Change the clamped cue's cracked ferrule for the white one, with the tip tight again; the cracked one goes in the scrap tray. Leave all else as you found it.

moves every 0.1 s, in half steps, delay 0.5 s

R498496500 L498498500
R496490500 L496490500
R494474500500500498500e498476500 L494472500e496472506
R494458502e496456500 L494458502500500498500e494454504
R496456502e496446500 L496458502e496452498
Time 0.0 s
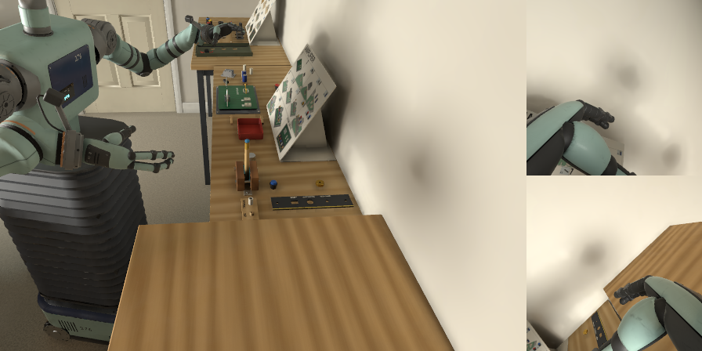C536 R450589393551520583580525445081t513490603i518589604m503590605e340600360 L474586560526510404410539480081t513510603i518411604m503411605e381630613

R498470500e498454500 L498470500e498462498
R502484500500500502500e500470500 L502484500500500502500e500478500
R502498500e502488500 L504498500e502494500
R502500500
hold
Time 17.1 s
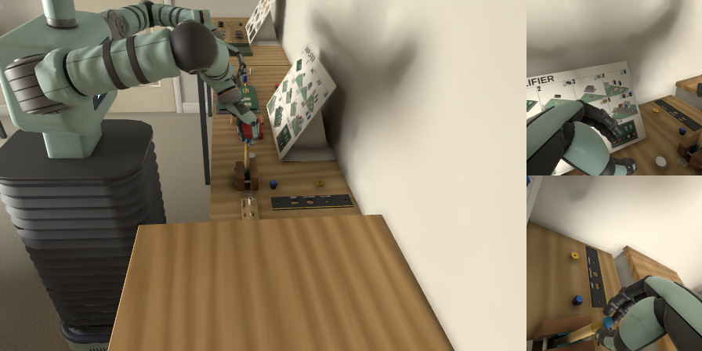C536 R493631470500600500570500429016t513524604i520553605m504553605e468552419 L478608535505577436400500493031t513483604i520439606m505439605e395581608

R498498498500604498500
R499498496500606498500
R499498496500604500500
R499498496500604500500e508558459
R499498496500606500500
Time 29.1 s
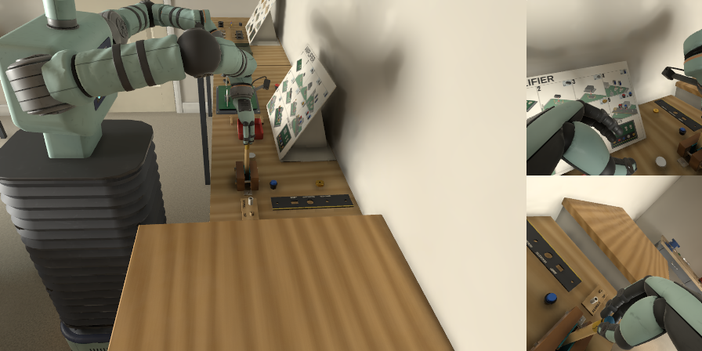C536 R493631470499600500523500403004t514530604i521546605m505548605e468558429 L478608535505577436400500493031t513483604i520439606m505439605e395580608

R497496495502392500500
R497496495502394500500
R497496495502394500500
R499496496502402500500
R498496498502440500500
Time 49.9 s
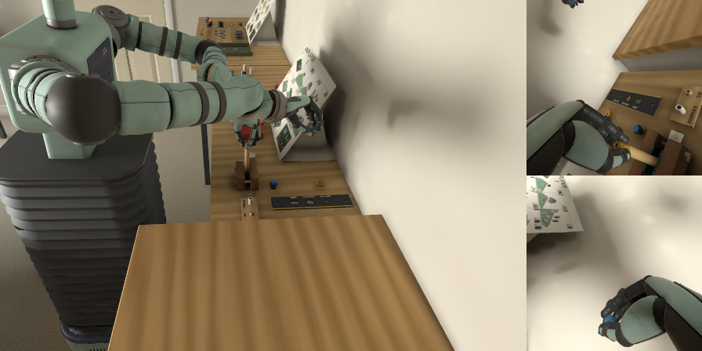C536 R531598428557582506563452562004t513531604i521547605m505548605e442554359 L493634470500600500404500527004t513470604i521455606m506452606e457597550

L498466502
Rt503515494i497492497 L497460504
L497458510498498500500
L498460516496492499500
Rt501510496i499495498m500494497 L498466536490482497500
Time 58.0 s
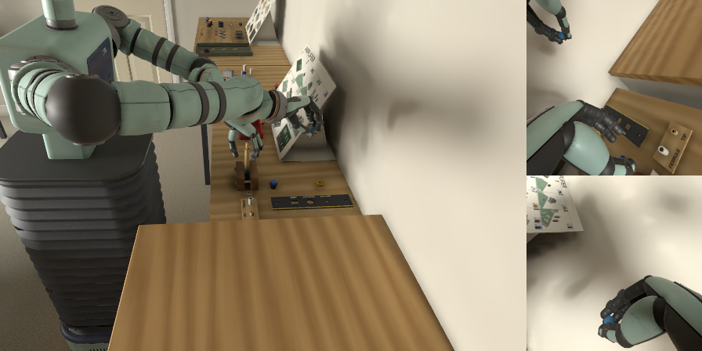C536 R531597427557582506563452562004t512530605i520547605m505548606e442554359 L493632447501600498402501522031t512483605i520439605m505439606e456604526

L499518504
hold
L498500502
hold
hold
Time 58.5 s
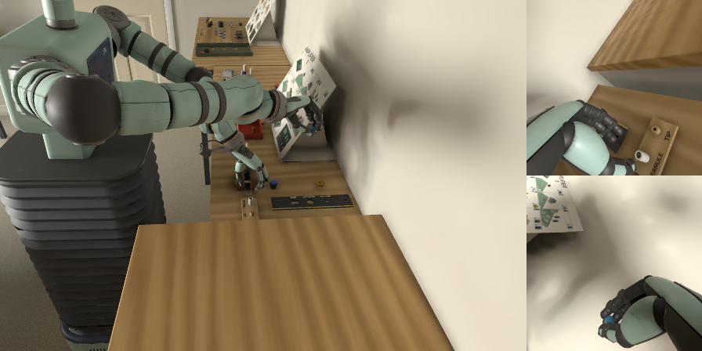C536 R531597427557582506563452562004t512530605i520547605m505548606e442554359 L496650442500600500404500527031t512483605i520439605m505439606e453609521

hold
hold
L497496506
Rt502511497i498495498m500494497
L497498504
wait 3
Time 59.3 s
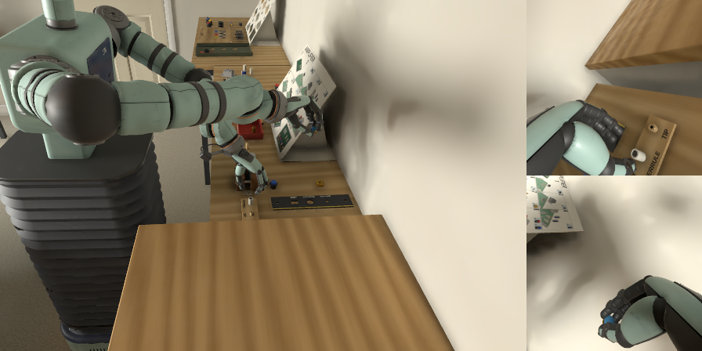C536 R531597428557582506563452562004t512530605i520547605m505548606e442554359 L496652442500600500404500527031t512483605i520439605m505439606e452611521

L498512500t500494500i500504500m500506500
L498530500
L498534502t500494500i500504501m500506500
L500530502t500495500i500504501m500506500
L498524502t500496500i500505500m500506500
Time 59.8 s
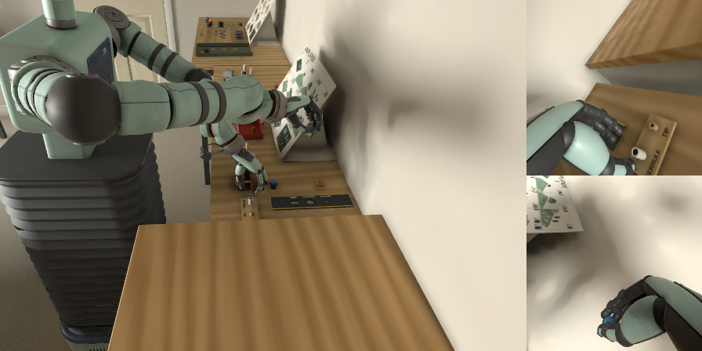C536 R531597428557582506563452562005t513530605i520547605m505548605e442554359 L496652443500600500404500527031t512483605i520439605m505439606e452611521

L498514502t500495500i500507500m500506500
L498504502t500495500i500507500m500506500
Lt500495500i500507500m500506500
Rt500511496 Li500507499m500501499
Li500504499m500503498
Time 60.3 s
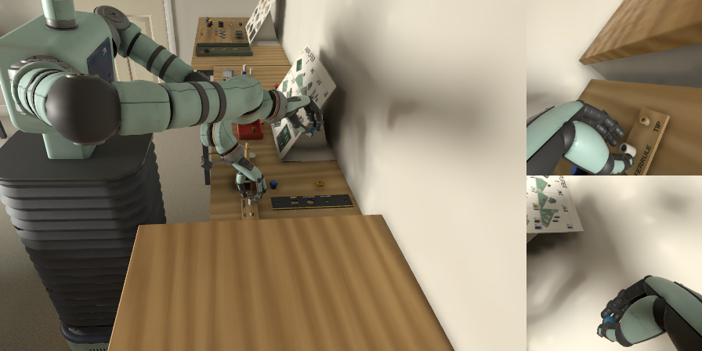C536 R531597428557582506563452562005t513530605i520547605m505548605e442554359 L496660442500600500404500527018t512476605i520444606m505446606e450613521

Lt501493498m500504498
Lt501491497i499503499m500505498
hold
Li499504498
Lt501493498
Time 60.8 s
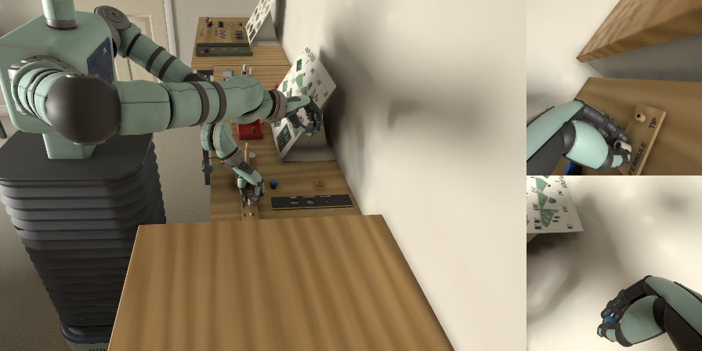C536 R531597428557582506563452562005t513530605i520547605m505548605e442554359 L496662442500600500404500527006t513471605i521453606m505452606e450614520

hold
hold
hold
hold
hold
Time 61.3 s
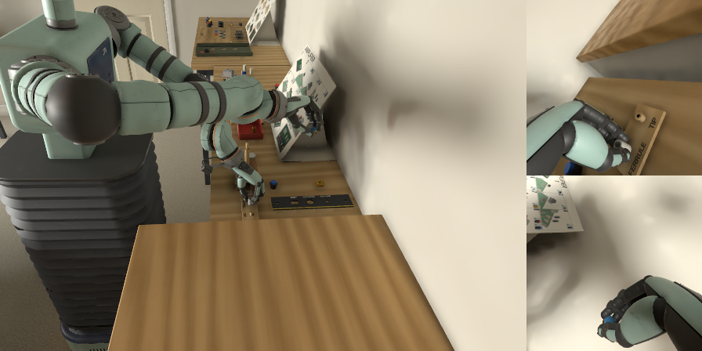C536 R531597428557582506563452562005t513530605i520547605m505548605e442554359 L496662442500600500404500527005t513470605i521453606m506453606e450614520

L496496499
hold
Rt499511497m500495498
Lt501491497i498504499m499506498
L496494501t501490496i498505498m499506497
L498490502e506490499
L498482502t501491497m500507497
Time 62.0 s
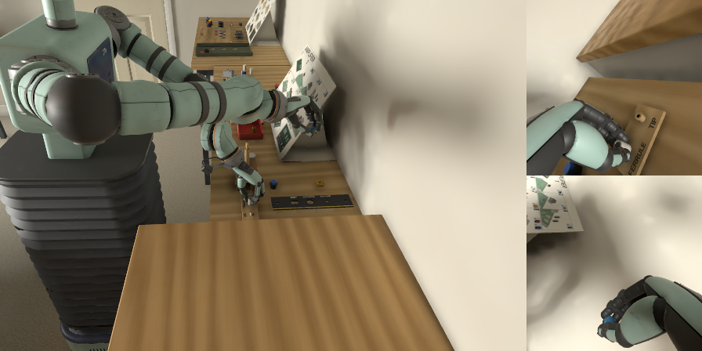C536 R531597428557582506563452562005t513530605i520547605m505548605e442554359 L496662442500600500404500527005t513470605i521453605m506453606e450614520

L498472502t501492498i499505499m500505498
L497462508t501493498i499504499
L496450516m500504498
L496438526
L495426536
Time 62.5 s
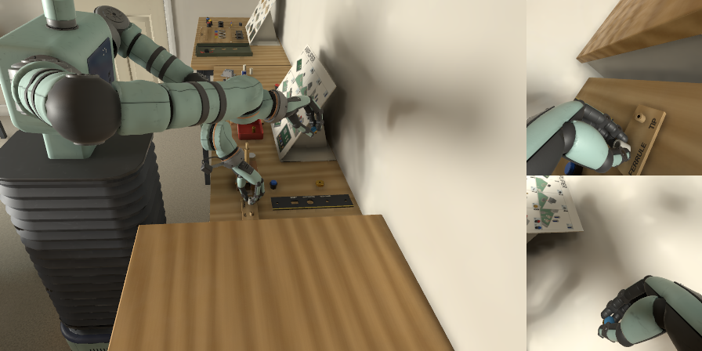C536 R531597428557582506563452562005t512530605i520547605m505548606e442554359 L496662442500600500404500527004t513470604i520453605m505453606e450613520

L492420541t501491497e517474537
L491418545t501490497i499505498m500505498e518468539
L493420547t501489497
L493426547
L493442547
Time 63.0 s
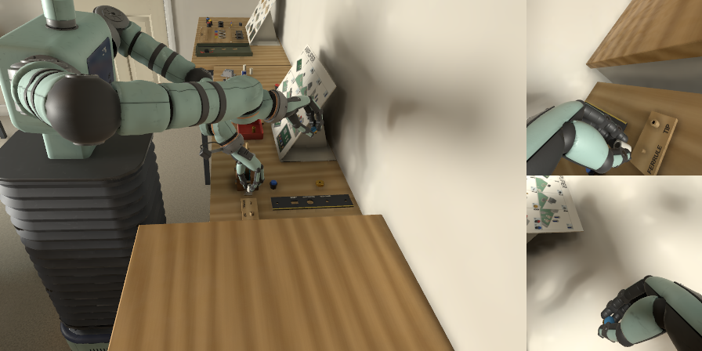C536 R531597427557582506563452562005t512530605i520547605m505548606e442554359 L496650445500600500404500527005t513470605i520453606m505453606e453611524

L490460549
L491478545
L494494540
L495502532t500491497i499504498
L495502521t500493498i499504499m499504498
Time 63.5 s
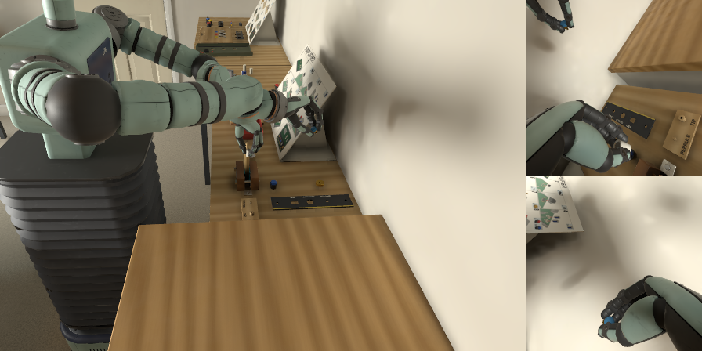C536 R531597428557582506563452562005t512530605i520547605m505548606e442554359 L494629457500600499404501527004t513470605i520453606m506453606e457603535

L496500512
hold
hold
L499506504
L499516504
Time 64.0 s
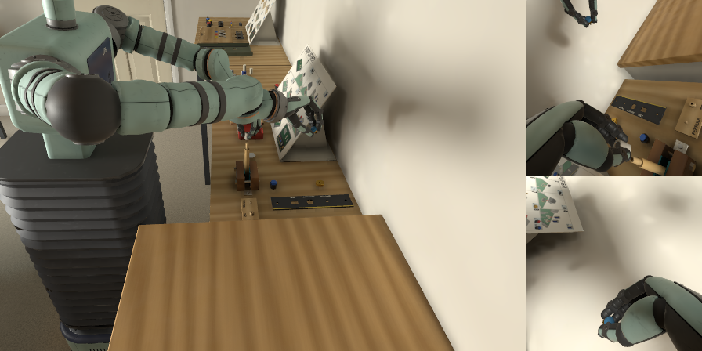C536 R531597428557582506563452562005t512530605i520547605m505548606e442554359 L493625468500600500404500527004t513470605i521453605m506453606e456602545

Rt501511496 L497516504
L498510502
L500504502
L500500502
hold
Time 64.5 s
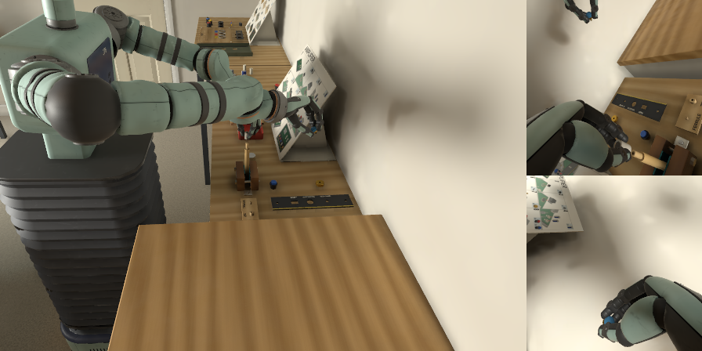C536 R531597427557582506563452562005t512530605i520547605m505548606e442554359 L493626470500600500404500527005t513470605i521453606m505453606e455603547

L497498504
L495498505
L493498503
hold
L494498499
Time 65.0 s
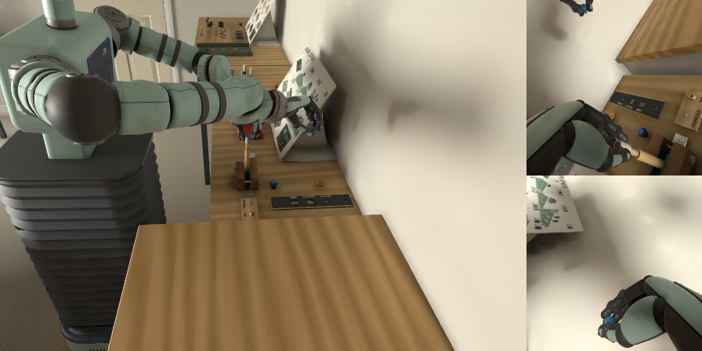C536 R531597428557582506563452562005t512530605i520547605m505548606e442554359 L493629470500600500404500527005t513470605i521453606m505453606e455605547

L496498497
L498498498t500491497
L500500500t500492497
L502500500
L502498502
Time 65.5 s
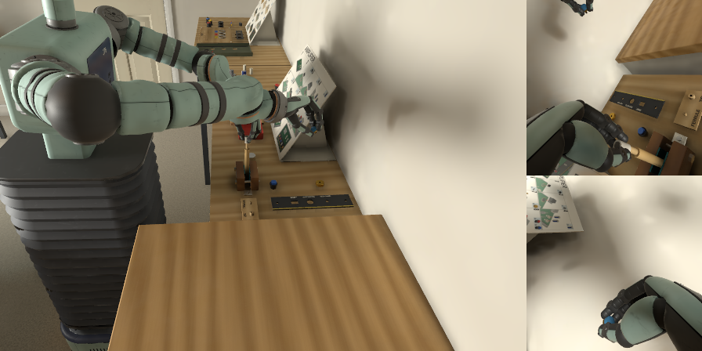C536 R531597428557582506563452562005t512530605i520547605m505548606e442554359 L493629470500600500404500527005t513470605i521453606m505453606e454605547

L501498506t500491497i499505498m500504498
Lt500490497m500505498
L497498506t500491497m500504498
L495500503t500493498i499503499m500503499
L496502501t500492498i498504499m500504499
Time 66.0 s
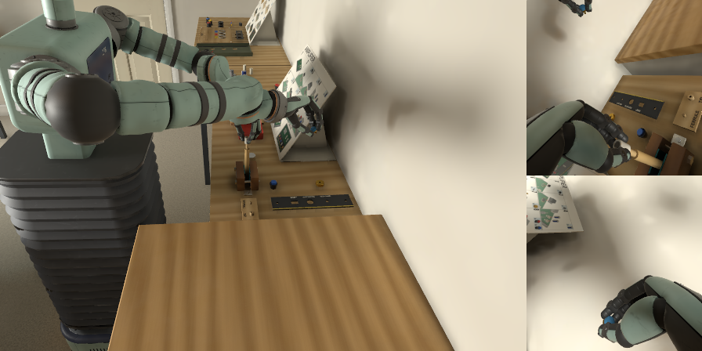C536 R531597428557582506563452562005t512530605i520547605m505548606e442554359 L493629469500600500404500527004t513470604i521453606m505453606e455605547

L496500499t500493498
hold
L498498502
hold
hold
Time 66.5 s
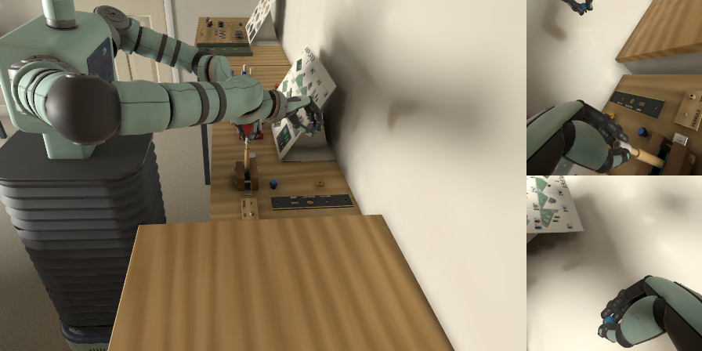C536 R531598428557582506563452562005t512530605i520547605m505548606e442554359 L493630470500600500404500527004t513470604i521453606m505453606e454605547

hold
L496502501
L496506501
L498508502
L498510502
L498510502
L498506502
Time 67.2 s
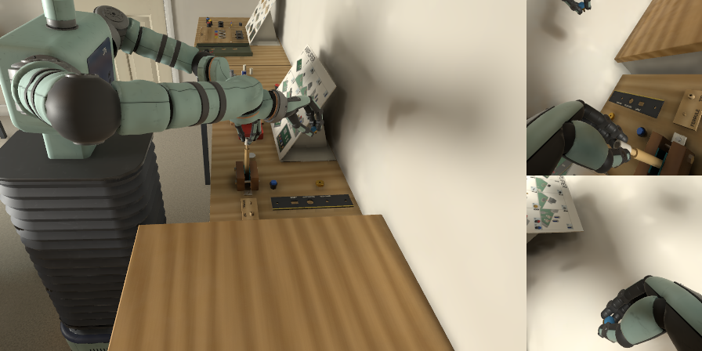C536 R531597428557582506563452562005t512530605i520547605m505548606e442554359 L493630470500600500404500527005t512470604i520453606m506453606e454605547

L497504504
hold
L498500502
Lt501491497m499505497
Lt501490497i499505498
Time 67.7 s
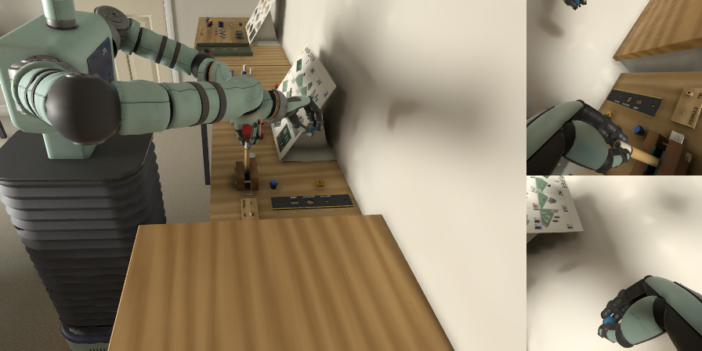C536 R531597428557582506563452562005t512530605i520547605m505548606e442554359 L493633470500600500404500527005t512470604i520453606m506453606e453607547

Lt501489497
Lt501492498i499503499m500504499
Lt500497499i500501500m500501500
L497496504t500501500i500499500m500499500
Lt500501500i500499500m500499500
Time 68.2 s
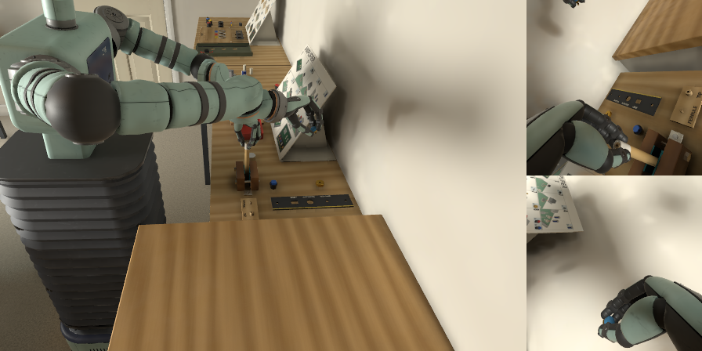C536 R531597428557582506563452562005t512530605i520547605m505548606e442554359 L493634470500600500404500527005t512471604i520453606m505453606e453608547

L498494502t500502500i500498500m500498500
L498492502t500502500i500497500m500497500
L498486502t500506500i500493500m500493500
L497476506t500510499i499488499m500488499
R495496503 L494464513498498500500t500514500i500485500m500485500
R488500510499500504500 L491458531492496501500t500512500i500487500m500487500
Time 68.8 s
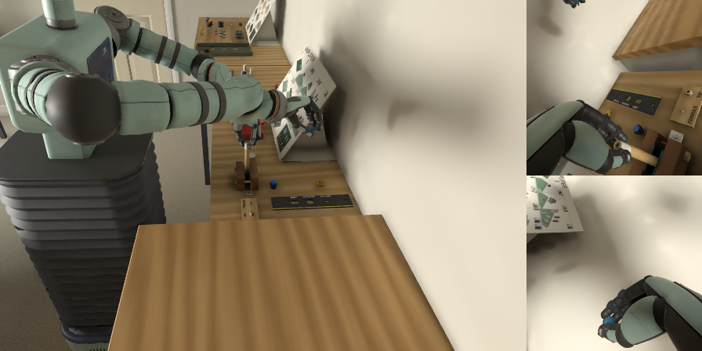C536 R531598428557582506563452562005t512530605i520547605m505548606e442554359 L493634470500600500404500527007t512472605i520452606m505452606e453608547

R481506521499500508500 L488458553484494502500
R467514542498500516500 L482462580477490503500
R453524557496500524500 L477464600471486504500
R441530570497500530500 L475466611469484503500e431516607
R434534577496500536500t502512496m500493497 L474470613469484503500e417516605
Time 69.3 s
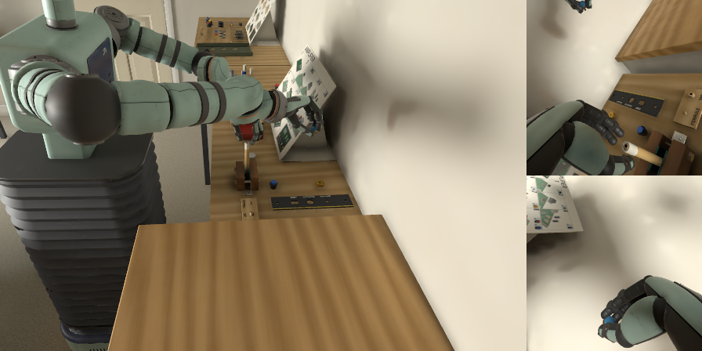C536 R531597428557582506563452562005t512530605i520547605m505548606e442554359 L493629471500600499404500527029t512482604i520440606m505440605e454605548

R431538578496500538500t502514495i499494497m500493496 L472472613467484505500e404510601
R433538579496500536500t502515495i498493497m500492496 L472470613467484505500e393504593
R434538575497500534500 L472470613467484503500e384500581
R437538569497500532500 L473472611469484503500e382500567
R446538561498500526500i499493497 L477474600471486504500e396500547
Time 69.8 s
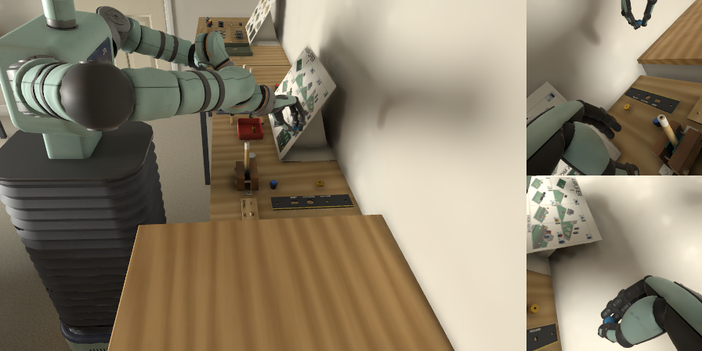C536 R520604439541591504570465562005t512530605i520547605m505548606e446551364 L488619493499597476401503516044t512489605i520432606m505432606e443606572

R456536550499500518500 L481476582475488502500e412500531
R469534534498500510500t500513495i499494497m500494497 L487484559484492502500e441502517
R479528521t500511496i499495498m500495498 L491490535490494502500e465502507
R486518510 L496494516
R491510505
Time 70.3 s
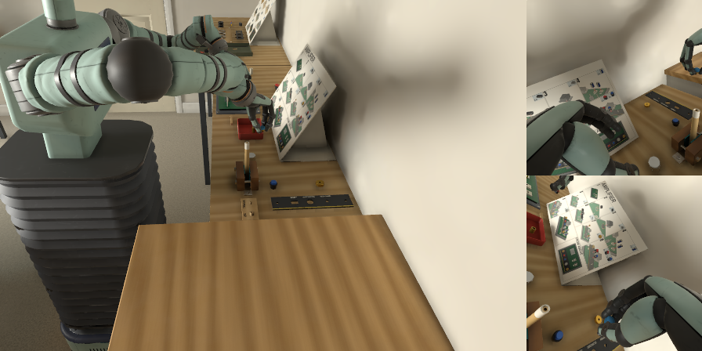C536 R501616460509600501577493563005t513530605i519547605m505548605e457548379 L481611523502585448400502500044t512489605i520432606m505432606e413608597

hold
hold
hold
hold
hold
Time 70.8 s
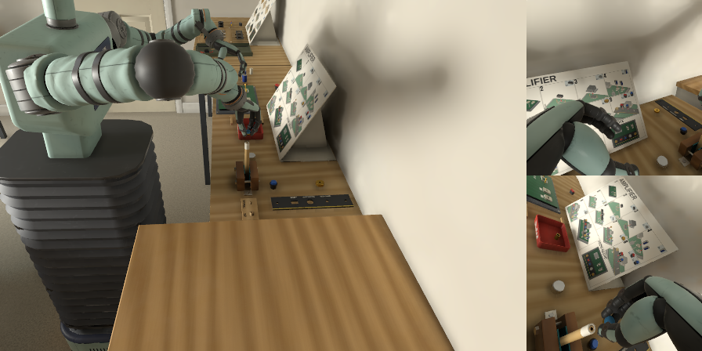C536 R493624470500600499578500563005t513530605i520547605m506548605e462552387 L478607537505577436400500493044t512489605i520432606m505432606e398607601

R499498494 L497496495
L499496494
L499498496
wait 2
R496506499
R496516499
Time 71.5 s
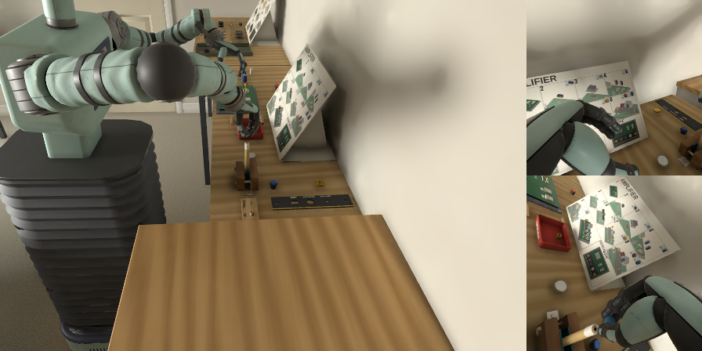C536 R493625470500600500578500563005t513530605i520547605m506548606e463552387 L478607537505577436400500493044t512489605i520432606m505432606e398607601

R498516498 L498496498
R498514498
R500508498
R500502498
hold
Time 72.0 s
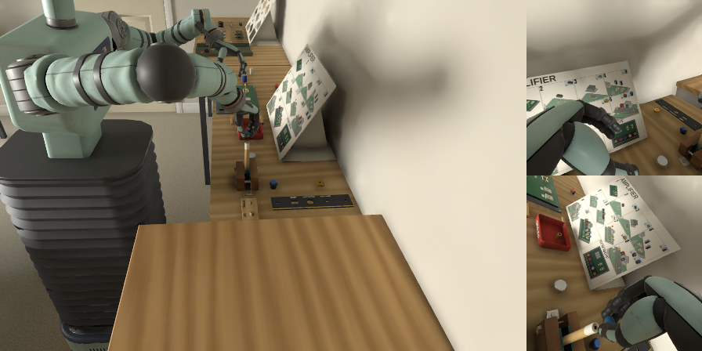C536 R493626470500600500578500563005t513530605i520547605m506548606e463553387 L478607537505577436400500493044t512489605i520432606m505432606e398607601

R498498502
R496498501
hold
R496498497i499496499
R494498497
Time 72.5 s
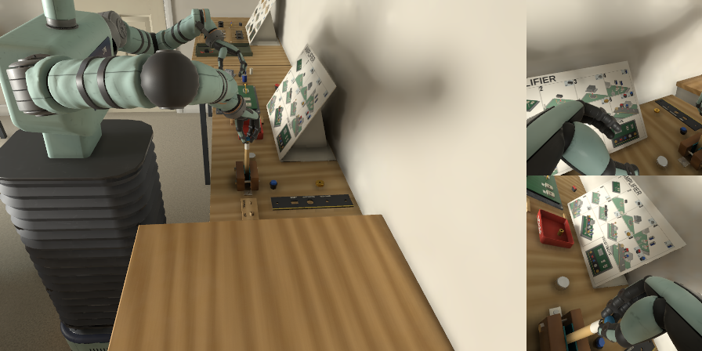C536 R493630470500600500578500563005t513530605i520547605m506548606e464555388 L478607537505577436400500493044t512489605i520432606m505432606e398607601

R495498495m499494497
Ri499494498m499493497
R501500496t501512496i498493497m499492496
Rt501513496m500492496
R500498498t500511497
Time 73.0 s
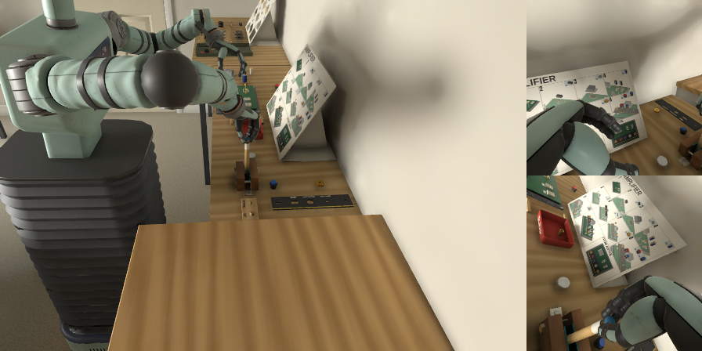C536 R493630470500600500578500563005t513530605i520547605m506548606e464556388 L478607537505577436400500493044t512489605i520432606m505432606e398607601

R502498498t500510497i499495498m500494497
R500496500t500512496i499494498
R498496500t500515495
R498498500t500513496
R496498497t500512496i499495499m500495498
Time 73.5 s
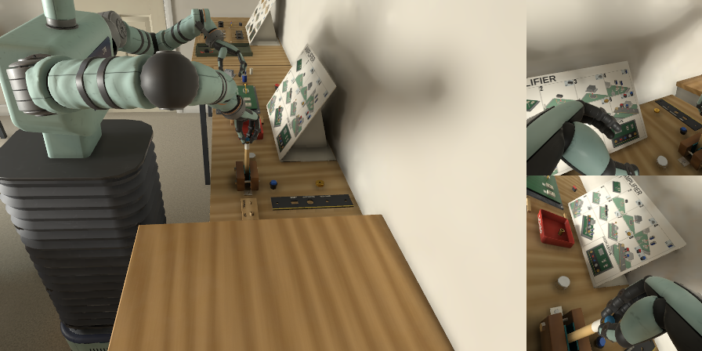C536 R493630470500600500578500563005t513531604i520547605m505548605e464556387 L478607537505577436400500493044t512489605i520432606m505432606e398607601

R496498497t500514495i499495498
Rt500511496i499495498
hold
hold
R498498498502506500500
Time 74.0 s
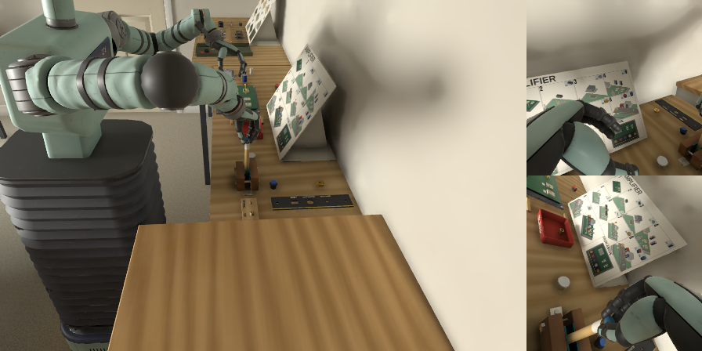C536 R493630470500600500578500563005t513530605i520547605m505548605e464556388 L478607537505577436400500493044t512489605i520432606m505432606e398607601

R498498500502512500500
R498498500500524500500
R498500500500538500500
R498500500500566500500t500512496
R498498500498594500500t501513496i499495498m500493497
R498498500498604500500t501515495i499494498
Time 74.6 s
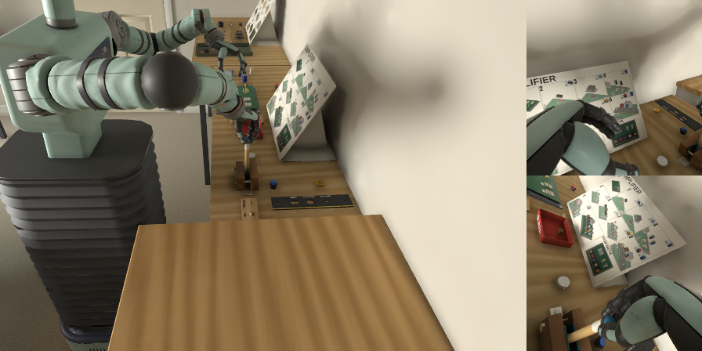C536 R493630470500600500579500561005t513530605i520547605m505548605e464556388 L478607537505577436400500493044t512489605i520432606m505432606e398607601

R498498500500606500500
R498498498500608500500i498494498
R500498498498608500500m499492496
R500498498498608500500
R498498498500606500500
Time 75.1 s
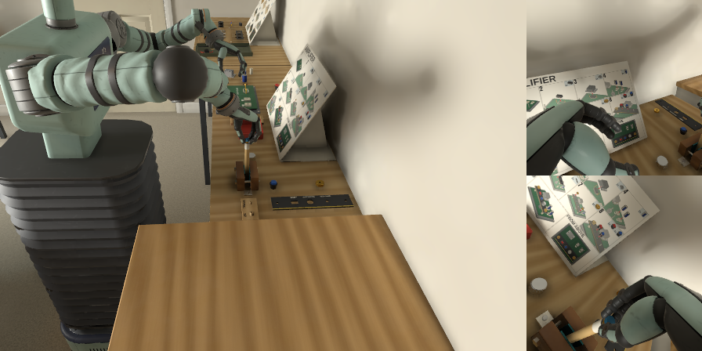C536 R493630470500600500599500514005t512530605i520547605m506548605e467556398 L478607536505577436400500493044t512489605i520432606m505432606e398607601

R498498498500604500500e500532551
R498498498498604500500
R498500498500606500500
R496498497500606498500
R496498497500604498500
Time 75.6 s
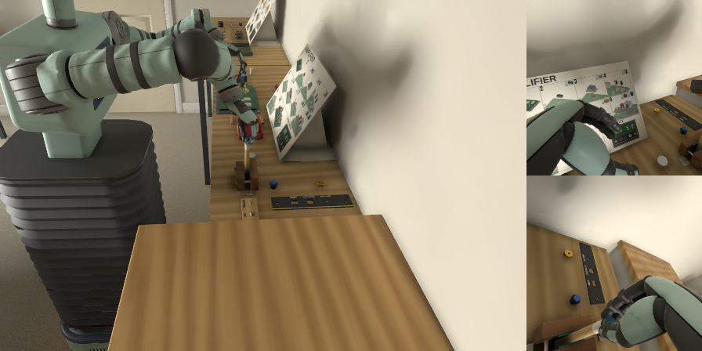C536 R493630470500600500563500422005t512530605i520547605m506548605e469556421 L478607537505577436400500493044t512489605i520432606m505432606e398607601

R498498498500604500500t503515494e503552492
R497498495500604500500
R496500497500606500500
R496500497500606500500
R496498497500604498500
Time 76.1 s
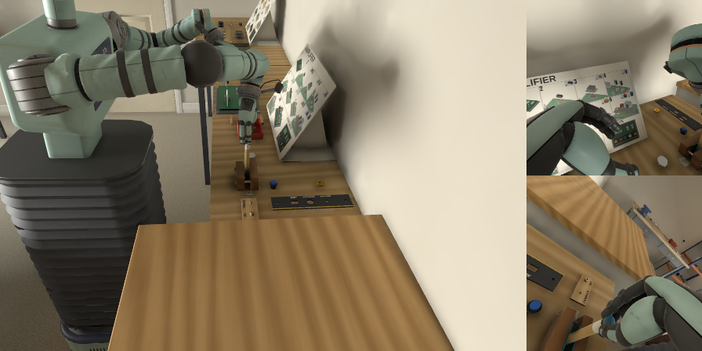C536 R493630470500600500466500406005t512531605i520547605m506549605e469565431 L478607537505577436400500493044t512489605i520432606m505432606e398607601

R496498497500604498500
R496500497502606498500e476600432
R496498497502606498500
R496498497500606500500
R496500499500606500500e448600468
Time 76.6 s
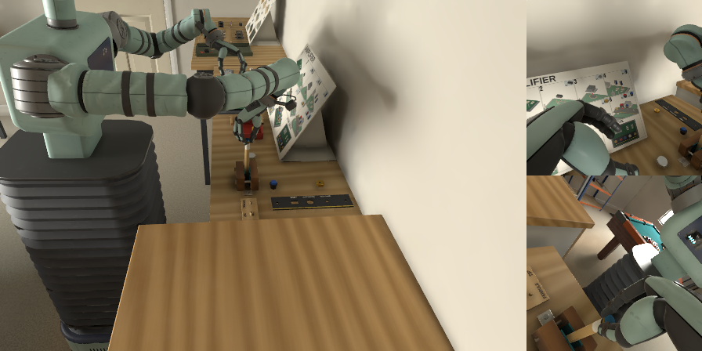C536 R493631470500600500402500480005t514531604i520548605m505548605e470580422 L478607537505577436400500493044t512489605i520432606m505432606e398607601

R496498499500606498500
R498498498500606498500t500515494e453560462
R498498498501606496500e466530446
R496498499501606496500e475512450
R496498499502598498500
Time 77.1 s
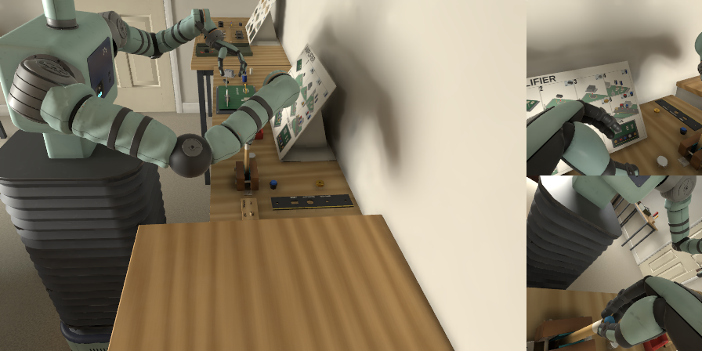C536 R493631470499600499431500572005t513530604i519547605m505548605e463605405 L478607537505577436400500493044t512489605i520432606m505432606e398607601

R498494500502560498500
R498492500500520498500
R498492500t501512496m499493497
R498490500t501510497i499494498
Rt501512496
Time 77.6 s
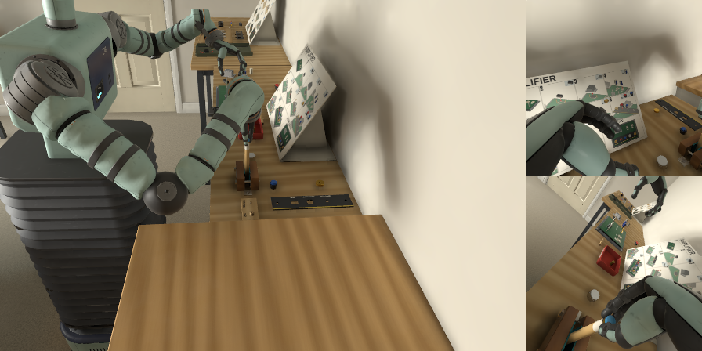C536 R493631469499600499527501596005t512531604i520547605m506549605e452620394 L478607537505577436400500493044t512489605i520432606m505432606e398607601

Rt502514495i499493497m500492496
Rt502515495m500492497
hold
Rt501511496i499495498m500494497
R498494498500494498500t500504499i499498500m500498499
